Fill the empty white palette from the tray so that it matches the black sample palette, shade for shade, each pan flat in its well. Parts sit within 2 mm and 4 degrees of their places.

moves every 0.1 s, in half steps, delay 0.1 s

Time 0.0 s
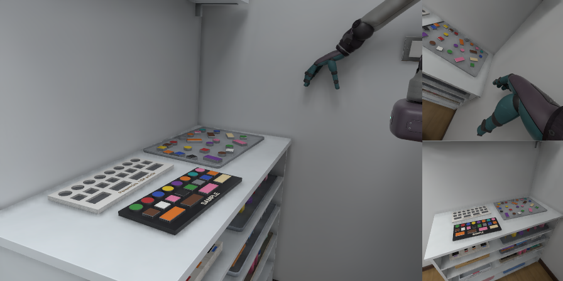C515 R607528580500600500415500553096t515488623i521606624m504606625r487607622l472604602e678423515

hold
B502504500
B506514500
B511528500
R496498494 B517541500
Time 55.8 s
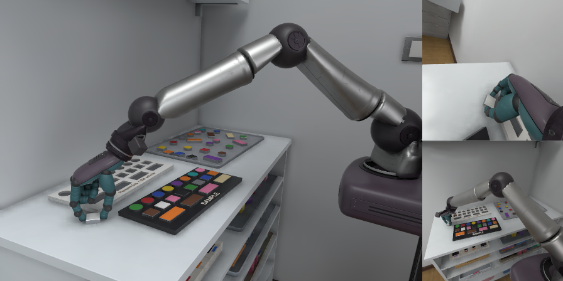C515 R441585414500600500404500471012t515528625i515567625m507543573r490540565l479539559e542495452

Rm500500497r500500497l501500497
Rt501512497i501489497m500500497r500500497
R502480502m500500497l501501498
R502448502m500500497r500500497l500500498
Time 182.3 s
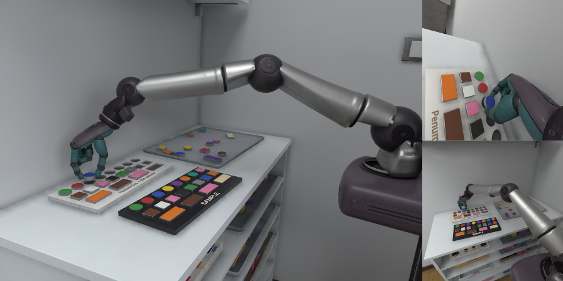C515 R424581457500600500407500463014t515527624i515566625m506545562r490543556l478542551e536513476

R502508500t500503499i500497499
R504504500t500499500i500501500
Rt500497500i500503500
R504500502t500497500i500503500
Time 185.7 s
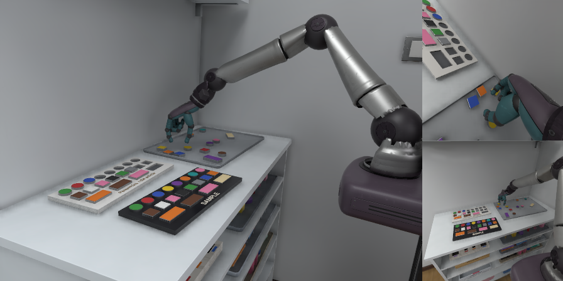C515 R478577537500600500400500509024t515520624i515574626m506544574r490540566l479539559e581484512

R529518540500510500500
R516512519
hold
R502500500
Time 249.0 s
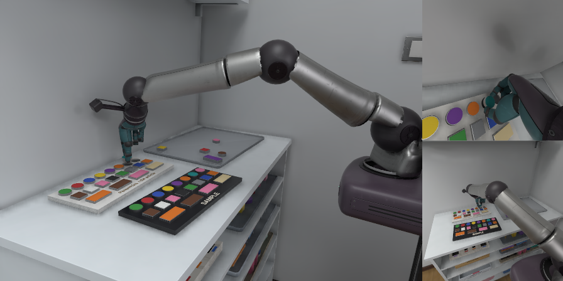C515 R440579494500600500463500593014t516526624i515565625m506545563r490543556l478542551e537505451

hold
hold
R502498504
hold
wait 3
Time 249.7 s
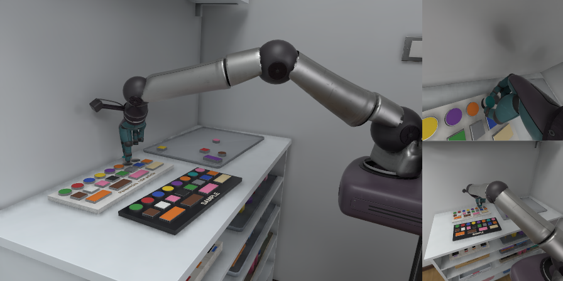C515 R440579494500600500463500593014t516526624i515565625m506545563r490543556l478542551e537505451

R504504500
R504512500
R504516500
R504514502t501509499i501491498
R504508502t500503499i500497499
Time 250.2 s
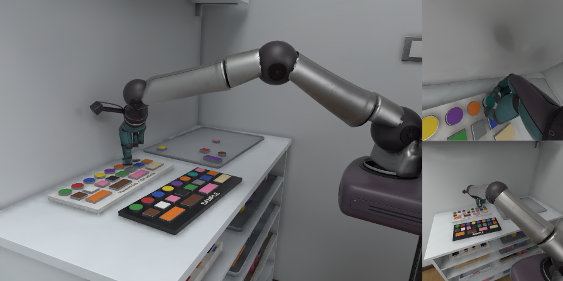C515 R440582494500600500463500593014t516526624i515565625m506545563r490543556l478542551e537505451

R502504502t500499500i500501500
R502502500t500497500i500503500
R502500500t500496500i500504500
hold
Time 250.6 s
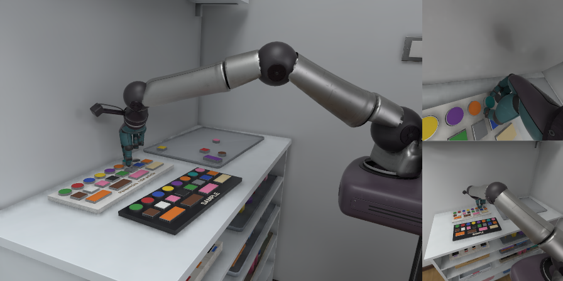C515 R440582494500600500463500593018t516523624i515568625m506545563r490543556l478542551e537506451

Rt500499500
Rt500501500i500503500
hold
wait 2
R502482502
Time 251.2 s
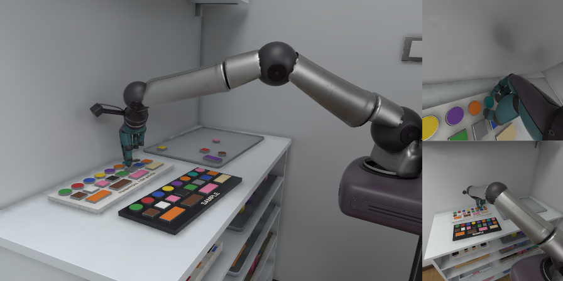C515 R440582494500600500463500593021t516522624i515571625m506545563r490543556l478542551e537506451

R506468503t500499500i500505501m500499503r500499502l500499501
R520458520500498500500m500500506r500498505l500499504e517466515
R539460541500496500500t499498500i500502500m500499507r500499504l500499503
R562468571500492500500m500500506r500498506l501499505
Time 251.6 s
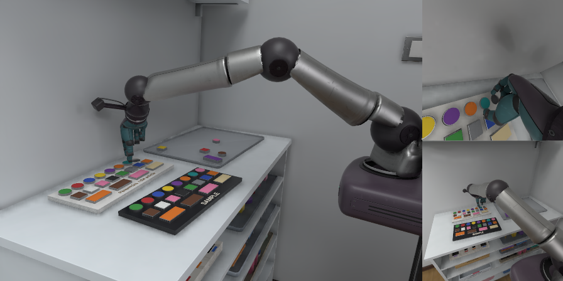C515 R442577497500600500462500593023t516521624i515575626m506544569r490542560l478540554e539501452

R580476592500490500500m500500505r500499505
R593484605500490500500l500500503
R597490606500490500500m500500502r500500502l500500502
R597494606500492500500r500500502
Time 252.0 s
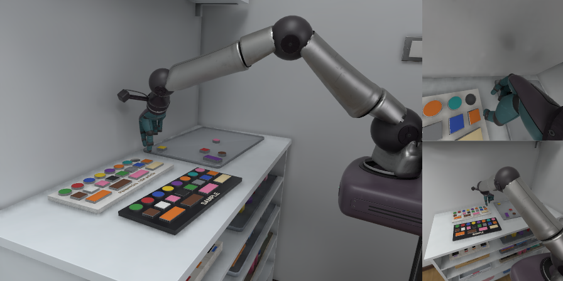C515 R456574513500600500457500590024t515520624i515574625m506544573r490541565l478540558e547488458

R597496606500492500500
R595498609500490500500l501500501
R595498609500490500500
R597498608500490500500
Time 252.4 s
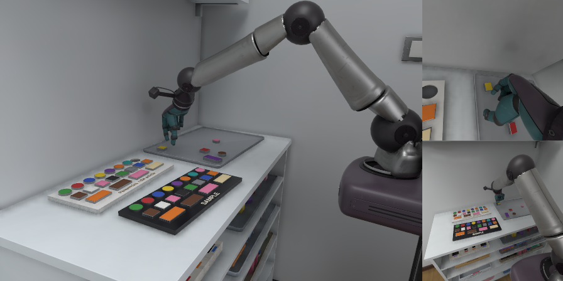C515 R472574531500600500452500588024t515520624i515574625m506543574r490541566l479540559e555480467

R597498608500490500500
R597498608500490500500
R597498608500490500500
R597502608500492500500
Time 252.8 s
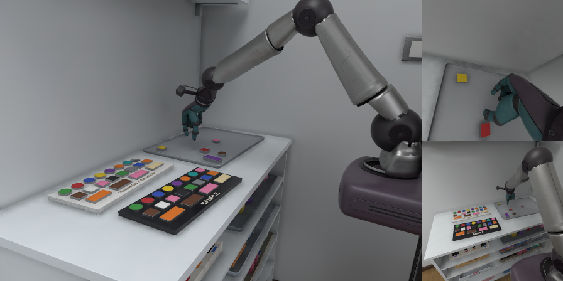C515 R488574549501600500447500585024t515520624i515574625m506543574r490541566l479540559e564476479

R595508607500492502500
R588518599500490502500
R577524588500490502500
R562526569500492500500
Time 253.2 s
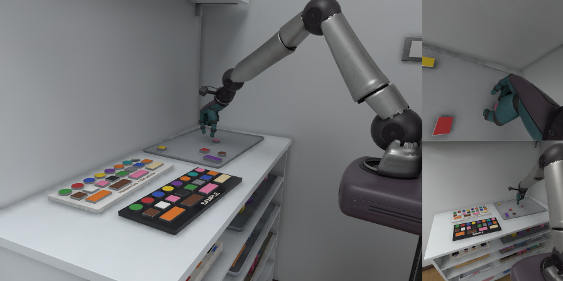C515 R503577566500600500442500582024t515520624i515574625m506543574r490541566l479540559e573475493

R544524549500494500500
R524516526
R511506511
hold
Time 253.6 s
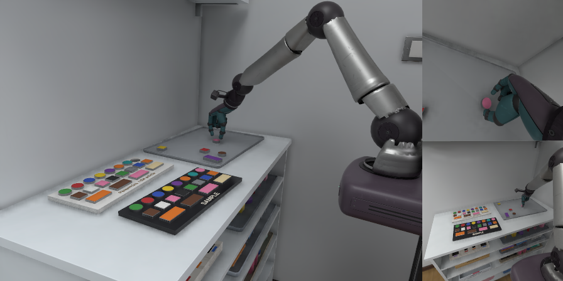C515 R509580573500600500440500580024t515520624i515574625m506543574r490541566l479540559e577477500

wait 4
R500500496
hold
hold
hold
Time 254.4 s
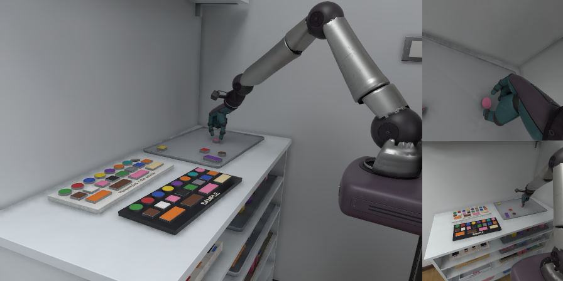C515 R508580572500600500440500580024t515520624i515574625m506543574r490541566l479540559e577477500

hold
R502510500
R504520500
R504524500
R502520500t500505500i500495500
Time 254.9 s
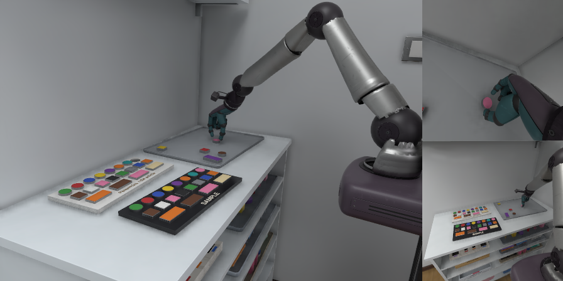C515 R509582572500600500440500580024t515520624i515574625m506543574r490541566l479540559e576478500

R502512500
R502508500i500495500
R502502500t500504500i500495500
Rt500504500i500495500
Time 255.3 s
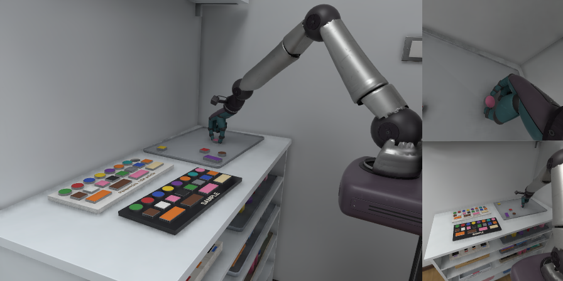C515 R509585572500600500440500580017t515525624i515569626m506543574r490541566l479540559e575479501

Ri500494500
Ri500496499r500500499
Rt500507498i501492497m500500498r500500497l500500498
Rt501511497i502488496m500500497
